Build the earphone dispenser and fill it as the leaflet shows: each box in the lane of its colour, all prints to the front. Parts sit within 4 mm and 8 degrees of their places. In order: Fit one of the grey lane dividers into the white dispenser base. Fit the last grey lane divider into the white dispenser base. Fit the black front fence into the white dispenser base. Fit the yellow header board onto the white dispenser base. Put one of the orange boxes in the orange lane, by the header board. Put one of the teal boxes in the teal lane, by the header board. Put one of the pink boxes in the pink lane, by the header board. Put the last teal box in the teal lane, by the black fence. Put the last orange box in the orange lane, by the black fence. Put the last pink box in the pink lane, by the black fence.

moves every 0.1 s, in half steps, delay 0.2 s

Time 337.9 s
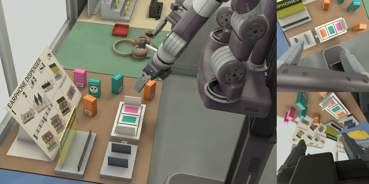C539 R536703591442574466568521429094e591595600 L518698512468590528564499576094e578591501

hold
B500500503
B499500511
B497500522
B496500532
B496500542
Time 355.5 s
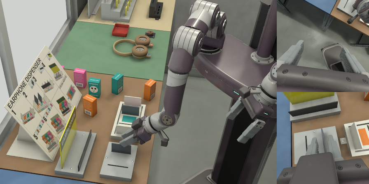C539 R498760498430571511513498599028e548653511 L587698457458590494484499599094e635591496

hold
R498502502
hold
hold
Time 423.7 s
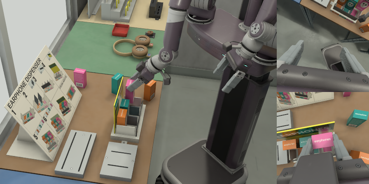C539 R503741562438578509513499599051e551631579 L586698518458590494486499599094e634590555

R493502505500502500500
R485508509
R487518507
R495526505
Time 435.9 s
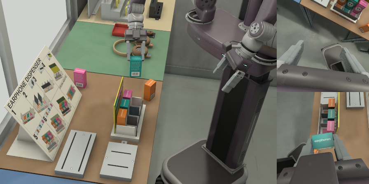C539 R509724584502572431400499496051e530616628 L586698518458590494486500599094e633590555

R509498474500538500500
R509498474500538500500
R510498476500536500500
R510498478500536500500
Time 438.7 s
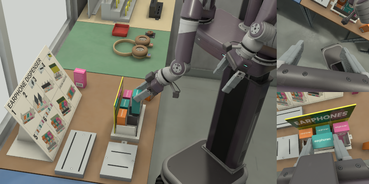C539 R511741545432572510514499599051e560637570 L586698518458590494486499599094e633590555

hold
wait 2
R499498504
hold
hold
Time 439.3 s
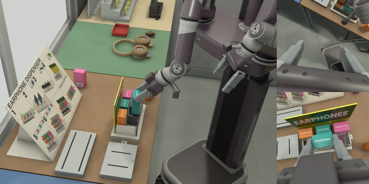C539 R510741545432572510513499599051e560638570 L586698518458590494486499599094e633590555

hold
R494504503502502500500
R489512504
R491520504
R496528503
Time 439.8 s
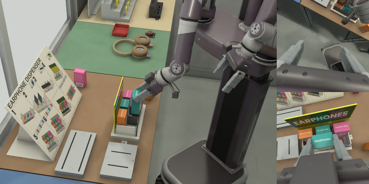C539 R510742545432572511514499599051e560638570 L586698518458590494486499599094e633590555

R501536504
R502538502
R502536502
R500530502
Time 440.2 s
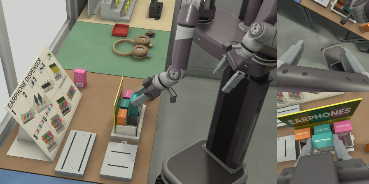C539 R508748545432572511515498599051e558644569 L586698518458590494486499599094e633590555

R501522504
R501516504
hold
hold
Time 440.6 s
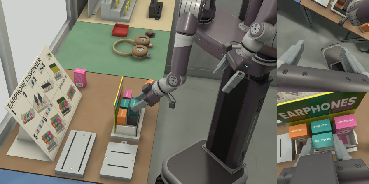C539 R508755545432572511515498599051e558650567 L586698518458590494486499599094e633590555

R500500502500500500505
hold
R502496502
R512484500
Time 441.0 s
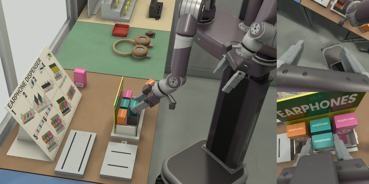C539 R508756546432572511514498599056e558651567 L586698518458590494486499599094e633590555

R524470499
R532460498
R536456497500498500500
R529462505500486500500
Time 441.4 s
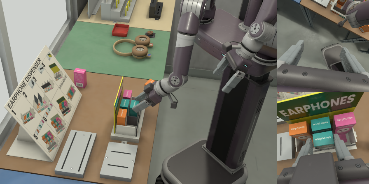C539 R511753545432572511514498599056e559648567 L586698518458590494486499599094e633590555

R519472513500476500500
R506484519500468500500
R500494522500464498500
R499498525500464498500
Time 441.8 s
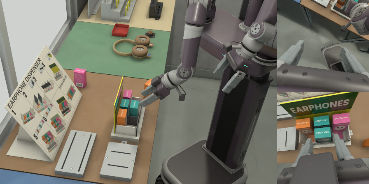C539 R517745546431572504504498600056e564639570 L586698518458590495486499599094e633590555

R499500525500464500500
R498500523500462500500
R498498523500462498500
R498498523500462498500
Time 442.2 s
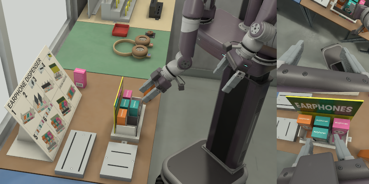C539 R517745550433573485477498597056e561636576 L586698518458590494486499599094e633590555

R500500522500462500500
R500498522500462500500
R501498524502462500500
R501500524502462500500
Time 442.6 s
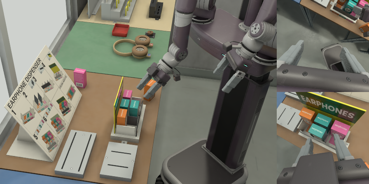C539 R516745555441574467450499587056e556634584 L586698518458590494486499599094e633590555

R503500524500462500500
R503498524500460498500
R503498524500462498500
R503500526500462500500
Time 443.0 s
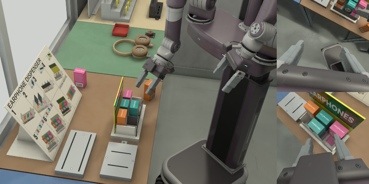C539 R517745560453574452428498569056e548633593 L586698518458590494486499599094e633590555

R503500526502462500500
R505500526502462500500
R505498526502462500500
R503498526500462500500
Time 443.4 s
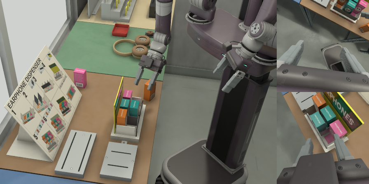C539 R517745565469575441411499546056e539632603 L586698518458590494486499599094e633590555

R503500528500462500500
R505500528502460500500
R505498528502460500500
R505498528502462500500
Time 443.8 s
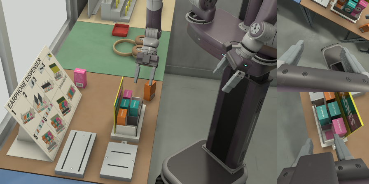C539 R517745571487575435402499519056e531632611 L586698518458590494486499599094e633590555

R505500528502462500500
R505500528502462500500
R504500530502462500500
R504498530502462500500
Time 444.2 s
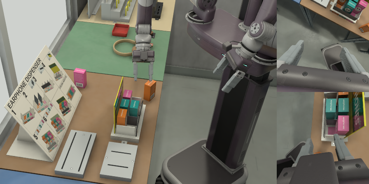C539 R518745576506576435401499489056e524632618 L586698518458590494486499599094e633590555

R506498529502462500500
R506500529500462500500
R506500529500462500500
R504498532502462500500
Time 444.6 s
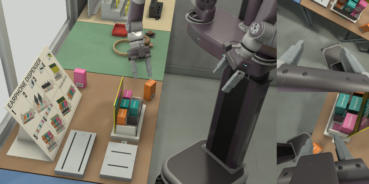C539 R518745583524576440408500462056e519633622 L586698518458590494486499599094e633590555

R504498532502462500500
R504500532502462502500
R504500532502462502500
R504500530502462500500
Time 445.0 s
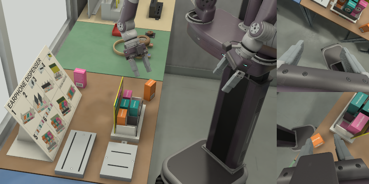C539 R519745590540576450422500437056e516634623 L586698518458590494486499599094e633590555

R507506525502466500500
R512518512500478502500
R518526499
R513518495500498500500
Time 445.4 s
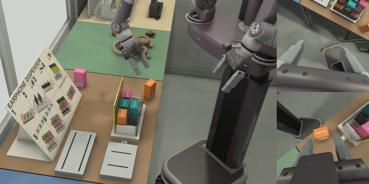C539 R519746596552577464442500418056e513636623 L586698518458590494486499599094e633590555

hold
R502500500
hold
R502500500500500500516
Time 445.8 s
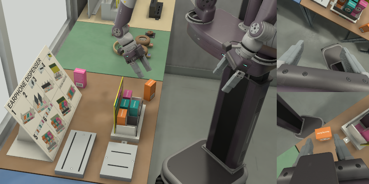C539 R522750596554577466446500416056e513639621 L586698518458590494486499599094e633590555

R509512494
R518528488
R524540485
R526542485
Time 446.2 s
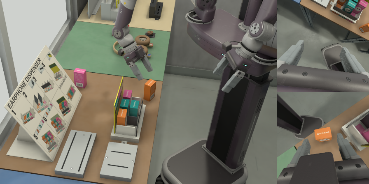C539 R523752595554577466446500416072e512640620 L586698518458590494486499599094e633590555

R522536488
R517528491
R511516496
hold
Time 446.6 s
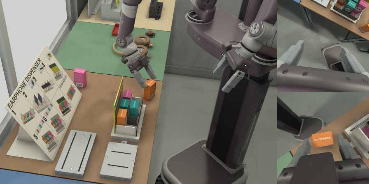C539 R527761592554577466446501416072e512648617 L586698518458590494486499599094e633590555

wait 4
R502498500
hold
R502498500
R502498500
hold
R502498500500500502497
hold
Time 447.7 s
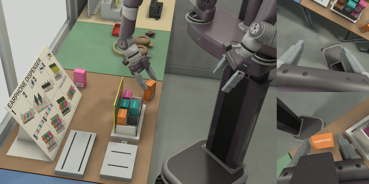C539 R528762591554577466446500416072e512649616 L586698518458590494486499599094e633590555

R502498502500500500497
hold
R502498500500500500497
hold
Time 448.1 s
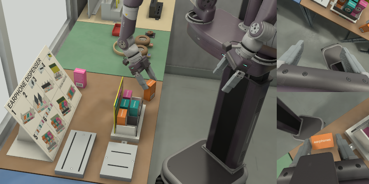C539 R528762591553578466446500416066e512649616 L586698518458590494486499599094e633590555

R502498502500500500497
hold
R502500502500500500497
hold
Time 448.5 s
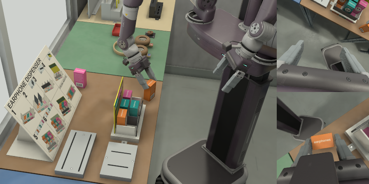C539 R528762591553577466446500416060e512649616 L586698518458590494486499599094e633590555

R502498500500500500497
hold
R502498502498500500497
hold
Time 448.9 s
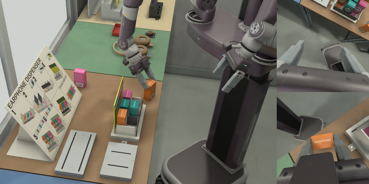C539 R528762591553577466446500416054e512649616 L586698518458590494486499599094e633590555

R500498500500500500497
hold
R502496502
R502480502
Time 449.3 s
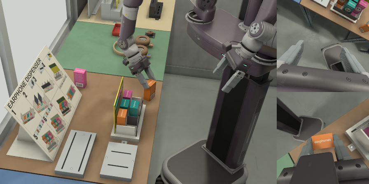C539 R528762591553577466446500416051e512649616 L586698518458590494486499599094e633590555

R502458500500502500500
R500430492500510500500
R499410482500520500500
R497400474500526500500
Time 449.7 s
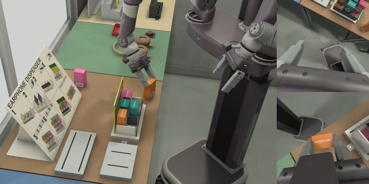C539 R528758591553577465445500416051e513645616 L586698518458590494486499599094e633590555

R494396471500530500500
R494406467498534498500
R493422465498536498500
R491444465500538498500
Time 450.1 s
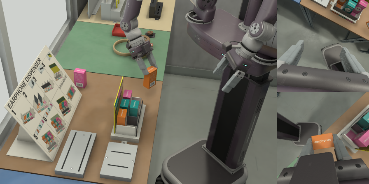C539 R527737586545578457431500428051e522626618 L586698518458590494486499599094e633590555

R489462465500538498500
R492482467498536500500
R490492467498538500500
R490496467498538500500
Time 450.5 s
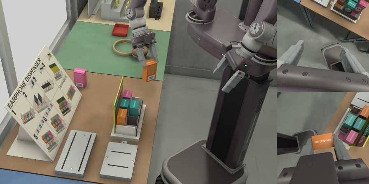C539 R525724578531578446413500450051e531615619 L586698518458590494486499599094e633590555

R490498467498538500500
R490498469500538500500
R490498469500536500500
R490498469498536500500e532502484
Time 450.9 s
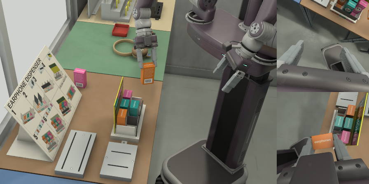C539 R522724571514578438403500477051e535613616 L586698518458590494486499599094e633590555

R490498469498538500500e536502485 Le503502504
R490496471500538500500
R490496471500538500500
R488498470500538500500
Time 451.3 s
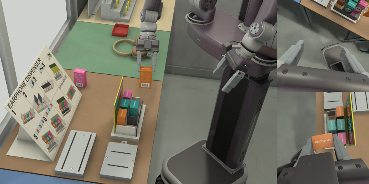C539 R520724564497578437400500505051e542614613 L586698518458590494486499599094e634591555

R489498472500538500500
R489498472498538502500
R489498472498538502500
R491496473500538500500
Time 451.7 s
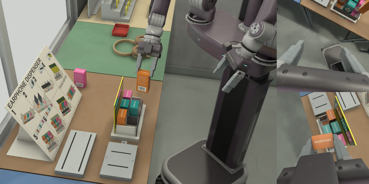C539 R517724557479578441406500533051e549614609 L586698518458590494486499599094e634590555

R491496473500538500500
R491496473500538500500
R491498475500538500500
R489498476498538500500
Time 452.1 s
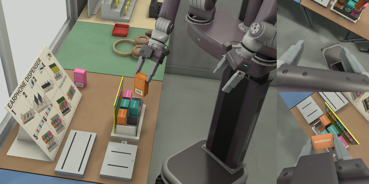C539 R515724551463578449419499558051e556616605 L586698518458590494486499599094e634590555

R489498476498538500500
R492498477500538498500
R492498477500540500500
R491498475500540500500
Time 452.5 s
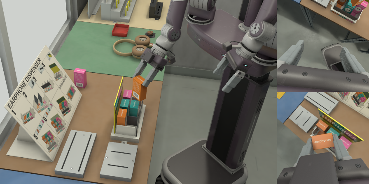C539 R512724544450577461438499578051e558617595 L586698518458590494486500599094e634590555

R494500477500538500500
R494502477498538500500
R494504479498538500500
R494510479500538500500
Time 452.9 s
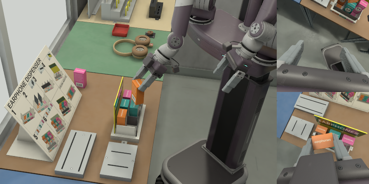C539 R511724539441578478463498593051e559619584 L586698518458590494486499599094e634590555

R494516477500538500500
R494522477498538500500
R496528478498536500500
R499540484500528500500
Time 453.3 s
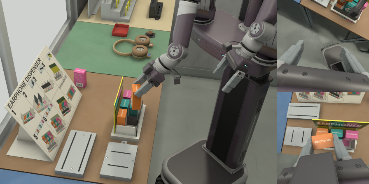C539 R509726533437578496491498600051e559625575 L586698518458590494486499599094e634590555

R500552490500518500500
R499550496498508500500
R498540502
R501520504
